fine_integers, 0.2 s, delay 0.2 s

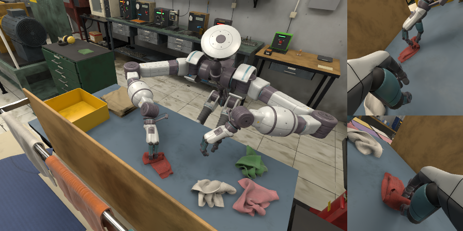R 819 6 30, 20 18 -96, 72 64 28, 10, tips 22 47 150, 30 76 153, 6 78 152. L 658 257 106, -1 0 -100, -82 57 0, 20, tips 21 -38 153, 30 -78 154, 6 -79 154. Base. Camera 1312 462 825, -65 -45 -61, -60 80 5
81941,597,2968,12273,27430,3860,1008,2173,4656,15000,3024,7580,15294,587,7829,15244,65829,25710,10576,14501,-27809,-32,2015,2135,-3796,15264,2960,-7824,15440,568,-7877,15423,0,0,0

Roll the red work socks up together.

82148,668,2667,12298,27454,3867,0,2425,6690,14300,2931,5811,14815,637,6827,15065,65877,25711,10540,14475,-27833,-22,2042,2147,-3758,15260,2970,-7820,15432,567,-7822,15421,-4,-7,0
